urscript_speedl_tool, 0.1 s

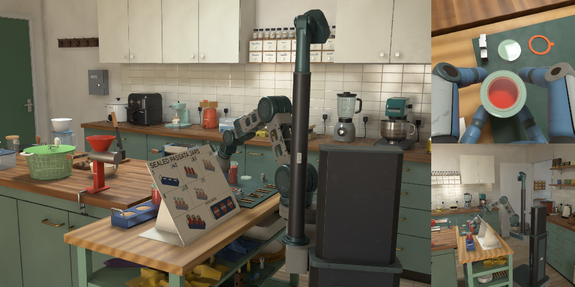R -31 496 1912, -41 81 42, 90 42 8, 70, tips 0 -44 157, 45 0 157, 0 44 157, -44 0 157. Base. Camera 578, 0 17 99, 100 -1 0

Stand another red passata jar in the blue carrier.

speedl(in_tool([0.000, 0.000, 0.000, 0.00, 0.00, 0.00]), a=5)
rq_move(155)
set_thumb([0.000, 0.013, 0.000])
set_index([-0.012, 0.000, 0.000])
set_middle([0.000, -0.012, 0.000])
set_ring([0.015, 0.000, 0.000])
set_base([0.000, 0.000, 0.00])
